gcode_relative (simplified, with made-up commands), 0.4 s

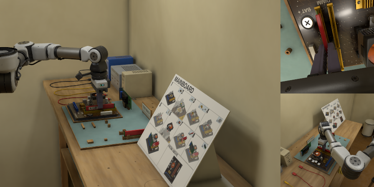R 637 116 58, 1 0 -100, 0 100 0, 5. Camera 226 -1751 728, 29 91 -31, 95 -30 0

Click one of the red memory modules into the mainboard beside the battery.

G91 G1 X-0.1 Y0.0 Z4.0 A-0.2 B0.0 C-0.1 S17.6
